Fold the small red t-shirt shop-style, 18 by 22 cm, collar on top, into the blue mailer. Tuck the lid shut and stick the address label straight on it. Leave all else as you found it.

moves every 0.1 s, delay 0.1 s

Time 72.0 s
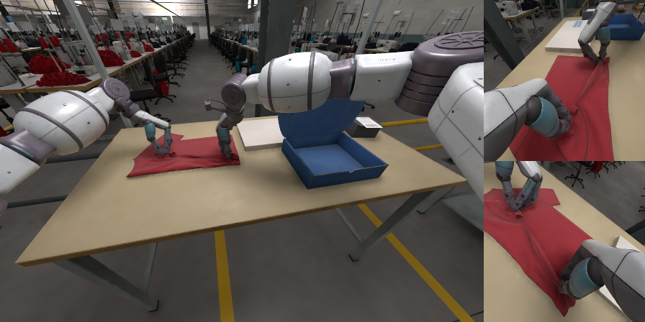C539 R485601384508592462461538584000t521548654i531563655m506561654e595518335 L419600391508591460431476432000t519452653i531437655m507437654e374561288

R500499502501501500500t503522491i498487494m500498497 L499499501t505479492i498512495m499501498
R500499503502501500500t502500497i499509501m500513500 Lt503502498i499491499m499486500
R500500503503500501500t501482500i499521500m500523501 L500499502t503520500i499478501m499475502
R500500503t502478500i500524499m501519500 L500499501t504526501i500474499m500480501
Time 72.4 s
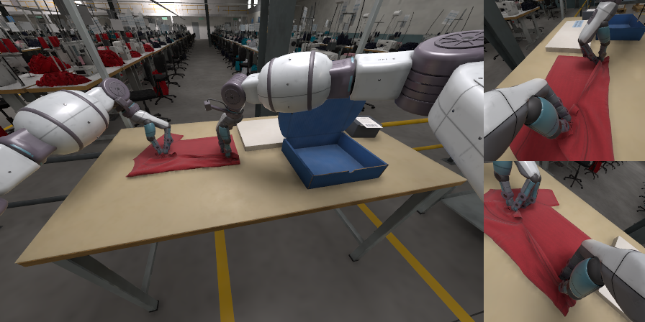C539 R485601385507593463462537585000t520548653i530565655m506565654e595518335 L418600391508591460431476432000t518451652i530435655m506434653e374560288

R499499504502500501500t500480501i500519499m500516500 L500498502t501523501i500478499m500485500
R498499506504500500500t500492500i500508499 L499498503501500500500t500509500i500490499
R498500507505500500500i500502500 L499498505502500500500i500498500m500496500
R498500507505500501500 L498499506502500500500
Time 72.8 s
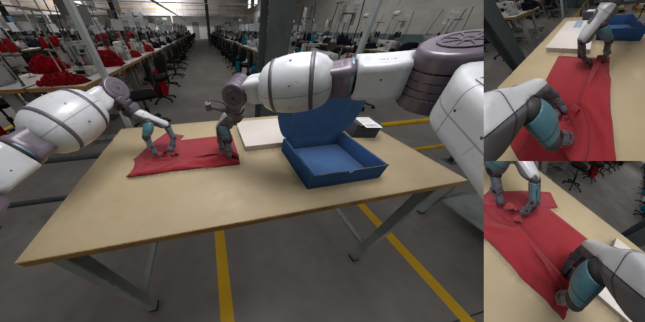C539 R484601387506594467461533586041t521527653i530589654m506587654e595518335 L418600392508591460431477432046t521476653i530408654m506411654e375560288

R499500508505500501500t500501500 L499498507502500500500
R499500508505500501500 L499498507502500501500
R499500508504500501500 L499498506502500501500
R498499508504500501500 L498498506502500501500
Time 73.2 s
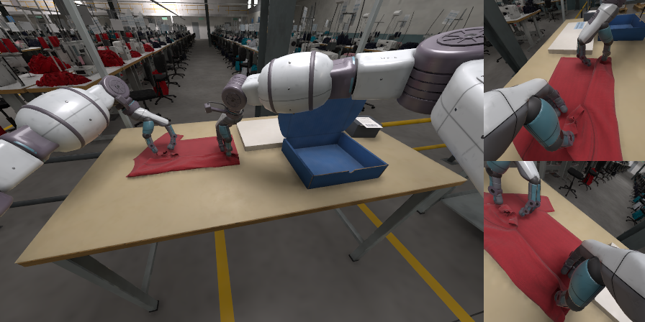C539 R484601391505596474461526588041t522527653i530589654m506589654e595517335 L418599395508592463431478431046t521475653i529409654m506410654e376559289

R498499508505500501500 L498498506502500500500
R498500508505500501500 L499498506502500500500e501495501
R499499508505500501500 L499498506503500500500
R499494507506500501500 L499493506505500501500
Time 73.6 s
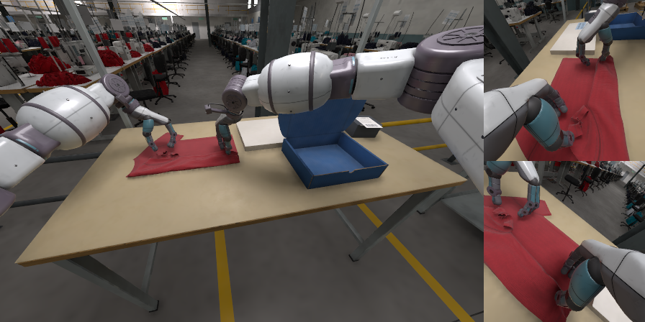C539 R483601394504598480460520590041t522528653i530589654m506589654e595517335 L417598397508593465431480431046t521475653i529409654m506410654e377559290

R499489507507500502500e505498498 L499489506507500502500
R498486507507500502500e504497498 L499486506509500502500
R499486507507500502500e504497498 L499485505509500502500
R499487507507500501500 L498488505509500502500
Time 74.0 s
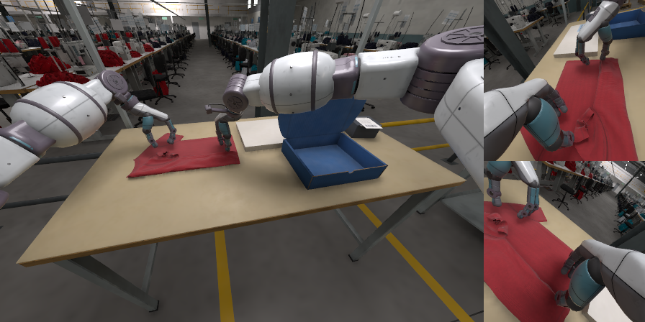C539 R482597398501599488460511591041t522528653i530589654m506589654e596516334 L416595401506596474431485429046t521475653i529409654m506410654e375557289

R498485508508500501500 L498485506509500502500
R498486507508500501500 L499487505509500501500
R499487507507500502500 L499487505509500501500
R500492504504500501500 L499492503506500501500
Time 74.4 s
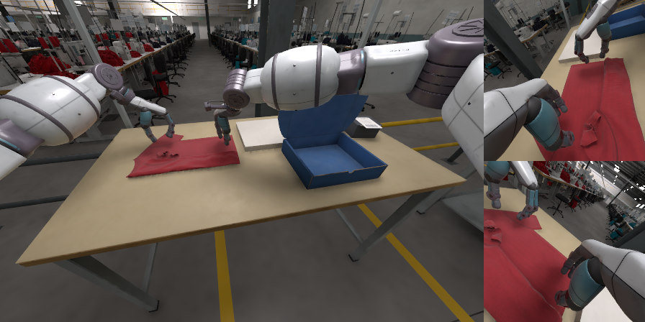C539 R481592401500600499460500592041t522528653i530589654m506589654e597514333 L416589403503599486432492428046t521475653i529409654m506410654e372556286

L500497501
hold
R499501501
hold
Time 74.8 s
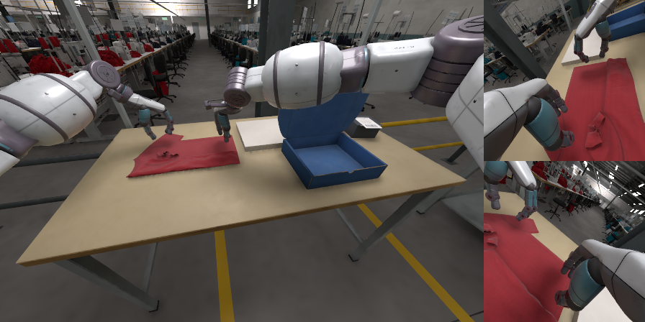C539 R481590403499600503460497592041t522528653i530589654m506589654e598513333 L416587404502600492432495427046t521475653i529409654m506410654e370556285

R501500500 L501500500
R502500499 L502500500 B501501500
R503500499 L503500500 B501503500
R503500500 L504501499 B501504500
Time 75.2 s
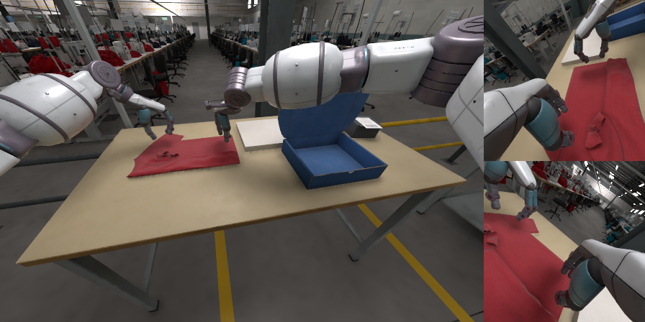C539 R481590403499600503460497592041t522528653i530589654m506589654e598513333 L416587404502600492432495427046t521475653i529409654m506410654e371556285

R504500499 L504501499 B502505500
R506499498 L505500498 B502505500
R508500499 L507500499 B503506500
R509501499 L509500499 B503507500
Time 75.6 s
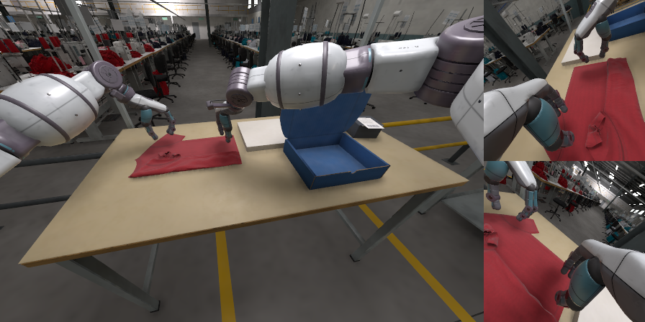C539 R483590402499600503460497591041t522528653i530589654m506589654e600513332 L418587404502600492432495427046t521475653i529409654m506410654e371556285

R509500499 L510500499 B504509500
R509500498 L509500498 B504510500
R510500498 L510500497 B504510500
R512500498e512505496 L511500497 B504511500
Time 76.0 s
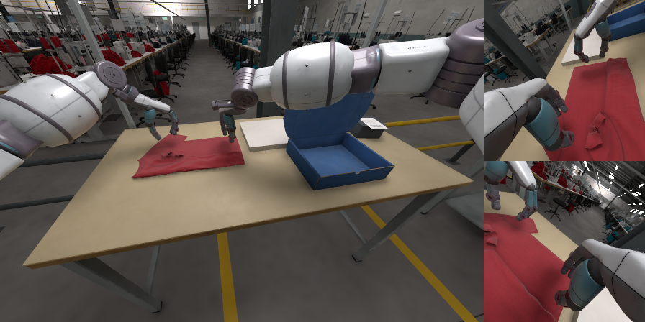C539 R487590402499600503460497591041t522528653i530589654m506589654e603513331 L421587403502600492432495427046t521475653i529409654m506410654e371557285

R514500498e513504495 L514500498 B505512500
R514500498 L514500498 B505513500
R513500498 L514501498e501498501 B505513500
R514500497 L514500497 B505514500
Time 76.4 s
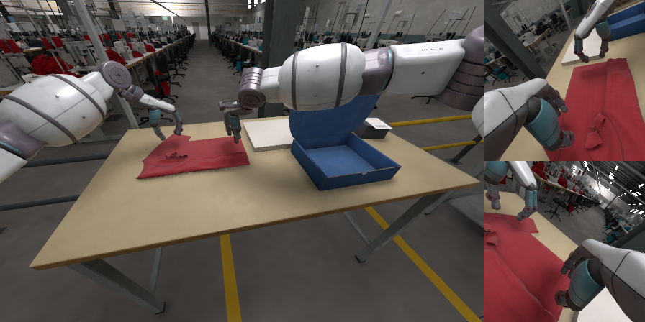C539 R492589401499600503460497591041t522528653i530589654m506589654e608513329 L427587402502600492432495427046t521475653i529409654m506410654e371557286

R515500496 L515499497 B506514500
R516501497 L516500497 B506515500
R516501497 L516501498 B506515500
R516501497 L516501497 B507516500
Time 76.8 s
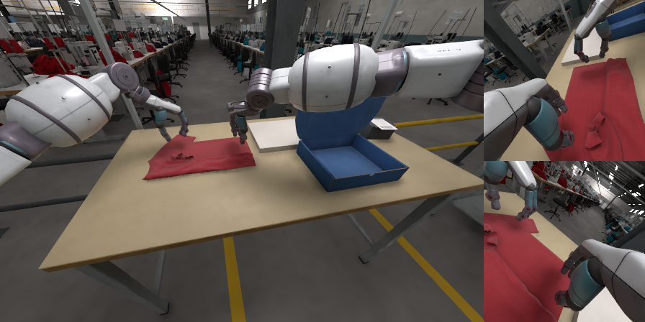C539 R498590400499600503460497591041t522528653i530589654m506589654e614514326 L433587401502600492432495427046t521475653i529409654m506410654e372557287

R517499497e517504491 L516500496 B507516500
R517499497 L517499497 B507516500
R518500496 L517500497 B506516500
R518500496 L518499497 B507517500
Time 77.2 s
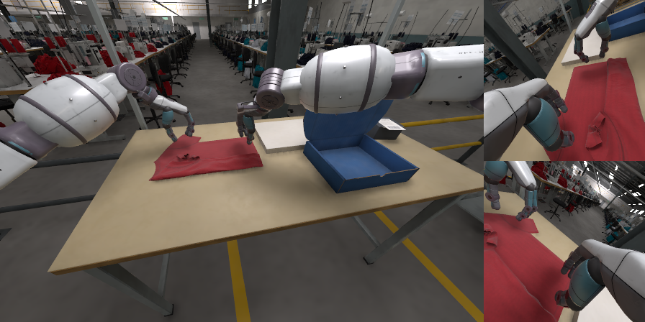C539 R505589398499600503460497592041t522528653i530589654m506589654e620514323 L440587400502600492432495427046t521475653i529409654m506410654e373558287

R518500497 L518500496e503498503 B507517500
R517500497 L518500497e503497503 B507517500
R517500497 L518501497 B506516501
R518500496 L518500497 B506516500
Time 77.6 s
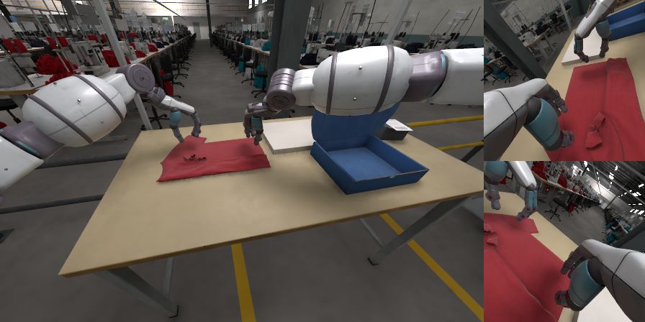C539 R513589397499600503460497591041t522528653i530589654m506589654e626515319 L447587399502600492432495427046t521475653i529409654m506410654e375557289

R518500496 L517500496 B507516500
R517501497 L517500496 B507516500
R516501497 L516501497 B507516500
R516500497e512505491 L516501498 B506516500
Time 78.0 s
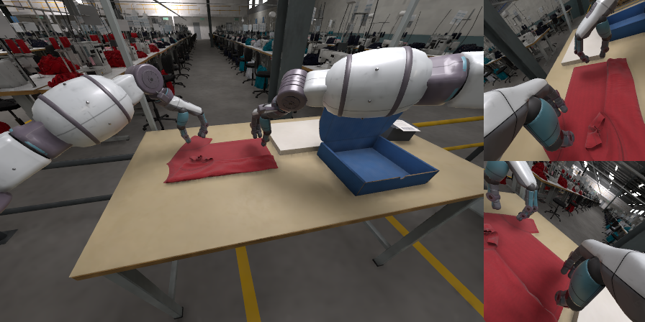C539 R520590396499600503460497591041t522528653i530589654m506589654e632516315 L455587397502600492432495427046t521475653i529409654m506410654e376558290

R516499497e512506491 L516499497 B506515500
R516500497 L516499497 B506514500
R515501497 L515500497 B506514500
R514501498 L514501498 B505513500
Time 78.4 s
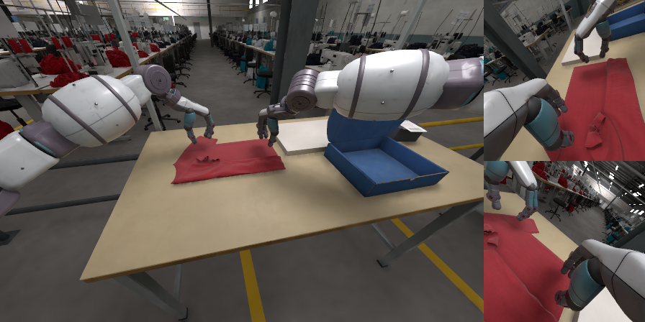C539 R526589395499600503460497591041t522528653i530589654m506589654e637518311 L461587396502600492432495427046t521475653i529409654m506410654e379558292

R513500497 L512500498 B505513500
R513499497 L512499497 B505512500
R512499498 L512499497 B504511500
R510500499 L511501498e503497503 B504510500
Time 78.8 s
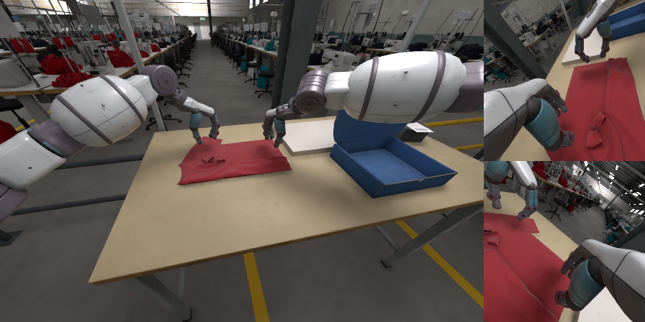C539 R532590393499600503460497591041t522528653i530589654m506589654e641518307 L467587395502600492432495427046t521475653i529409654m506410654e381559293

R510500498 L510500498 B504509500
R509500498 L509499499 B504508500
R508501498 L508500499 B503507500
R507501499 L507500499 B502507500
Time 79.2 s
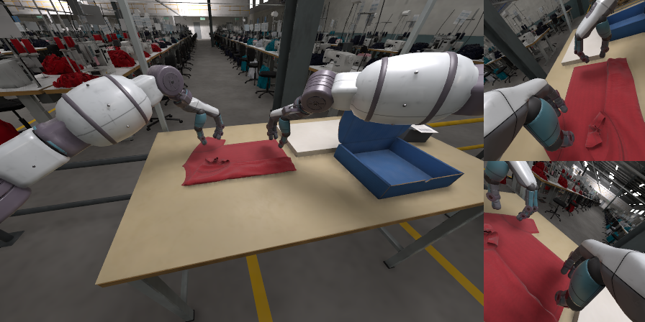C539 R536589393499600503460497591041t522528653i530589654m506589654e644519304 L471587394502600492432495427046t521475653i529409654m506410654e382558295

R506500499 L506500499 B502506500
R505499499 L504500499 B502505500
R504500499 L504500499 B501503500
B501502500
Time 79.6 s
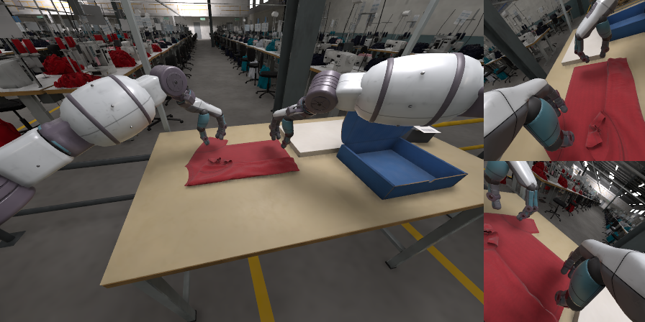C539 R539589393499600503460497591041t522528653i530589654m506589654e646519303 L473587394502600492432495427046t521475653i529409654m506410654e383558295

hold
R501499500 L501500500
hold
hold
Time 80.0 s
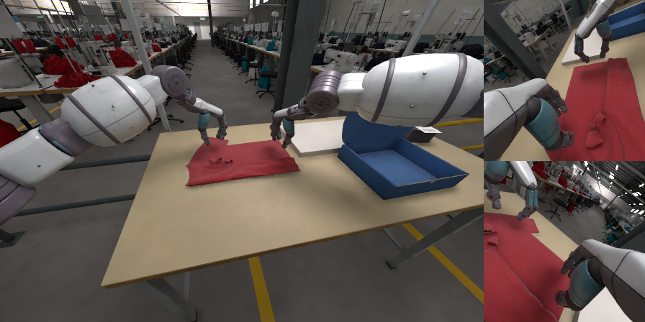C539 R539590392499600503460497591041t522528653i530589654m506589654e646519302 L474587394502600492432495427046t521475653i529409654m506410654e383558295

hold
R498500509500502500500t500496500i500503500m500503500 L498502510501495500500m500499500
R495500519500505500500t500495500i500505500m500505500 L495504521502491501500
R494501525501506500500i500504500 L494505527502489501500
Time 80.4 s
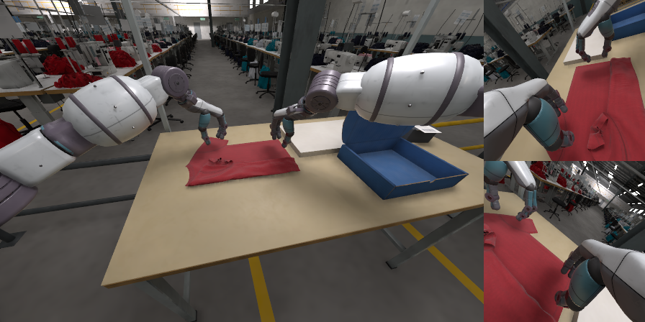C539 R539589395499600503461497592044t522526653i530590654m506590654e645519303 L473588397502600493435496424046t521475653i529409654m506409654e383558296

R494502525501506500500m500502500 L494505527502488501500
R495501523501505500500 L494505525502488501500
R495500523501505500500 L495504525503488501500
R495500523501506500500e485501514 L495504525503488501500e509495507
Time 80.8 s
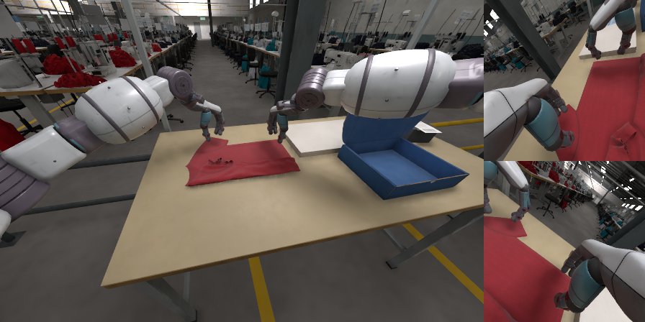C539 R536590405499600503469496595050t521523653i530593654m506593654e639517309 L471590407502600495448497415046t521475653i529409654m506409654e387558299

R494500523501506500500 L495504526503488502500
R495501523501506500500 L494504526503488502500
R495501523501505500500 L495506525503489501500
R496502519501503500500 L495514520502493501500
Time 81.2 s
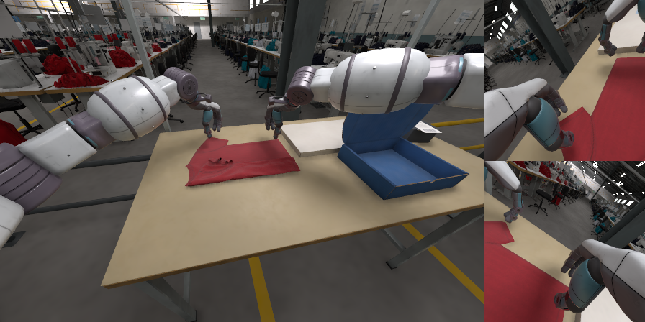C539 R534590414499600504477496597050t522523653i530593654m506593654e632517315 L469592418501600499464499407046t521475653i529409654m506409654e392556302

R497502514 L498521513
R499502507 L498517506
L500506502
L500499500
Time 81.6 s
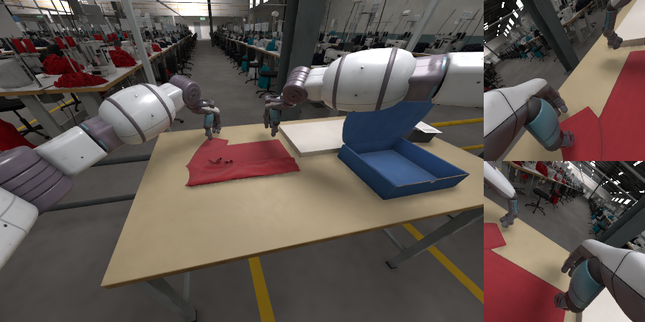C539 R533591419499600505479495598050t522523653i530593654m506593654e628517318 L468598423500600499467499405046t521475653i529409654m506409654e396559303

hold
L500501500
L500506500
L500510499
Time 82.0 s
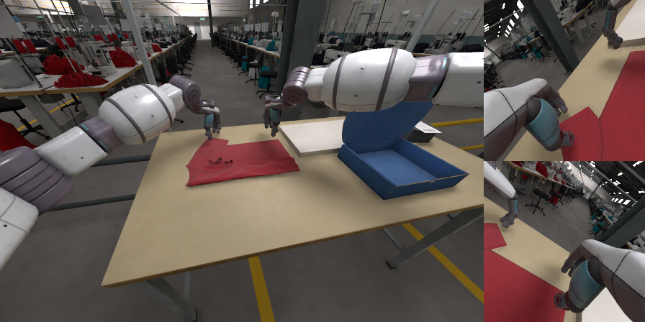C539 R533591419499600505479495598050t522523653i530593654m506593654e628517318 L468598423500600500467500405046t521475653i529409654m506409654e396559304

L500512499e499502499
R500500500 L500511499499500500500
L500507500
hold
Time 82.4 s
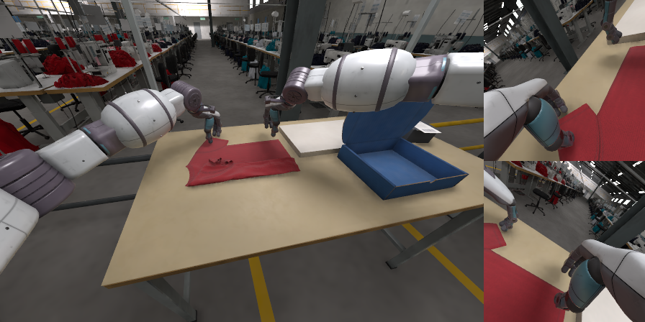C539 R533591419499600505479495598050t522523653i530593654m506593654e628517318 L468603423500600499467499405046t521475653i529409654m506409654e395560303

hold
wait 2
L500501500
L500503500
L500504500
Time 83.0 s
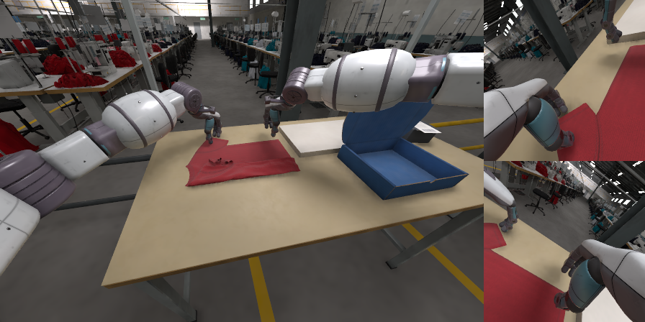C539 R533591419499600505479495598050t522523653i530593654m506593654e628517318 L468603423500600499467499405046t521475653i529409654m506409654e396561303

L500504500
L500504500
L500504499
hold
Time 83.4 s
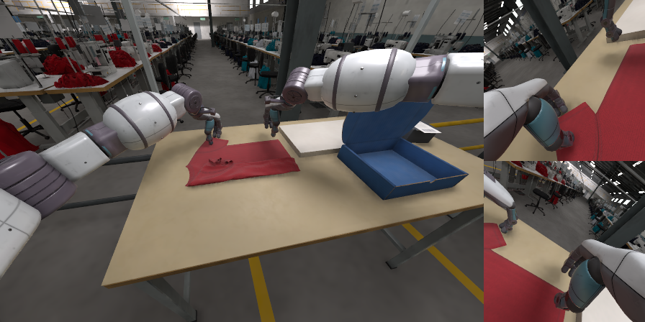C539 R533591419499600505479495598050t522523653i530593654m506593654e628517318 L468604423500600499467499405046t521475653i529409654m506409654e396561303

L499504500i500499500
hold
Li501499500
hold
Lt500501501
L500504500i500500501
hold
Lt500499500i500501500m500501500
L499505499t500495500i500504500m500504500
L499505498t500494500i500506500
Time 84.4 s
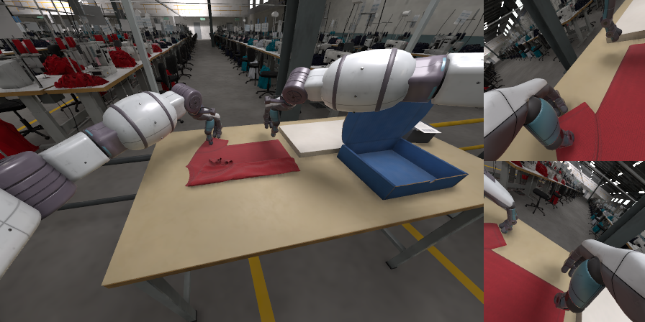C539 R533591419499600505479495598050t522523653i530593654m506593654e628517318 L468604423500600499467499405045t521475654i530409655m506409654e396562304

L498504497m500504500
L498504497t500494499i500507499m500504500
L498504497t500494499i500507499m500504500
L498504497t500495500i500506500m500504500
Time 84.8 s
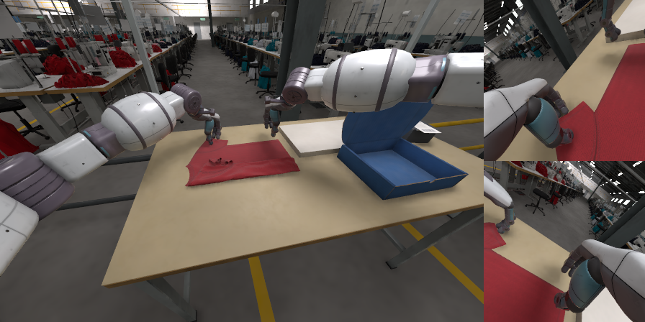C539 R533591419499600505479495598050t522523653i530593654m506593654e628517318 L467604422500600499467499405035t521470654i530415655m506414654e395562303

L498504497i500504500m500504500
L498504497t500496500i500504500m500504500
L498504497t500496500i500505500m500504500
L498504497t500496500i500505500m500504500
